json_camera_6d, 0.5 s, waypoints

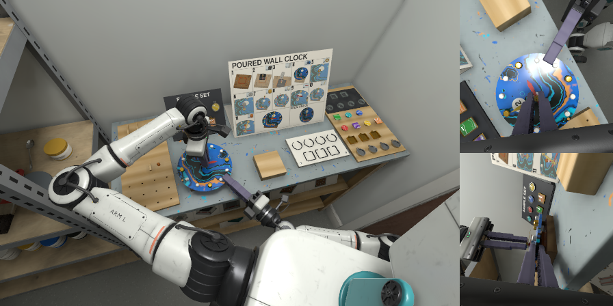R -12 92 769, -72 -61 34, -4 53 85, 6. L -86 28 761, 4 53 85, -11 85 -52, 10. Base. Camera 744, 4 -53 -85
{"right": {"position": [-0.012, 0.092, 0.769], "rotation": [0.694, -0.596, 0.404, -0.041, 0.527, 0.849], "gripper": 0.006}, "left": {"position": [-0.086, 0.028, 0.761], "rotation": [0.994, 0.068, -0.089, -0.105, 0.847, -0.521], "gripper": 0.010}, "base": [0.000, 0.000, 0.000]}

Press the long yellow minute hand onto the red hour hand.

{"right": {"position": [-0.013, 0.092, 0.769], "rotation": [0.694, -0.597, 0.403, -0.041, 0.526, 0.850], "gripper": 0.000}, "left": {"position": [-0.087, 0.031, 0.767], "rotation": [0.993, 0.063, -0.095, -0.104, 0.842, -0.530], "gripper": 0.000}, "base": [0.000, 0.000, 0.000]}
